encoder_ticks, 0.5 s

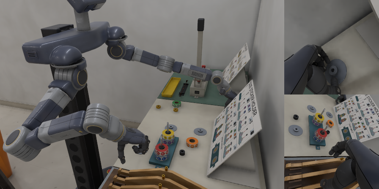R joints 91 64 -72 104 96 -88 -47, 381 -337 166, 0 0 -100, 55 83 0, 65, tips 15 6 125, 24 86 126, 6 87 126, -10 41 66, -22 39 59. L joints 23 69 -70 22 61 -40 4, 740 318 7, 0 0 -100, -100 -8 0, 23, tips 17 -20 107, 16 -74 108, 6 -44 74, -10 -40 66, -22 -39 60. Torso joints 588. Base. Camera 637 -874 697, -32 83 -45, 94 34 -5
3087,2778,1234,3231,3141,1048,1511,65,15,6,125,24,86,126,6,87,126,-10,41,66,-22,39,59,2305,2828,1254,2295,2741,1590,2098,23,17,-20,107,16,-74,108,6,-44,74,-10,-40,66,-22,-39,60,588,0,0,2048

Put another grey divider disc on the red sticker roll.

3086,2778,1234,3230,3141,1049,1511,65,15,6,125,24,86,126,6,87,126,-10,41,66,-21,39,59,2290,2822,1264,2264,2749,1608,2077,23,16,-20,107,16,-74,108,6,-44,74,-10,-40,66,-21,-39,59,588,0,0,2048
